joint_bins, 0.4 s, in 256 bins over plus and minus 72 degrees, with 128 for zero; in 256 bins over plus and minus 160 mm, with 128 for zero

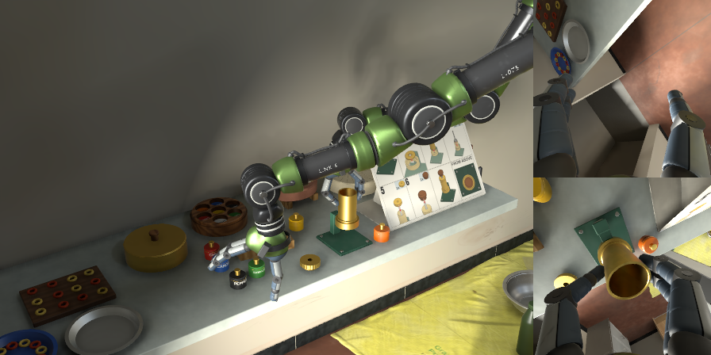R joints -16 20 70 6 -64 168, 581 -69 154, -22 -11 -97, -86 -45 25, 46, tips 0 -31 144, 12 31 146, -12 34 147. L joints 23 56 20 -4 -87 -23, 732 483 241, 48 0 -88, -88 0 -48, 126, tips 0 75 145, 12 -74 147, -12 -74 147. Torso joints 826. Base. Camera 392 1577 1061, 22 -86 -45, -97 -23 -4

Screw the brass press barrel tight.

128 128 128 129 128 126 67 128 109 133 128 143 132 128 148 134 128 128 128 128 128 128 255 128 128 128 128 128 128 128 128 128 128 128 128 128
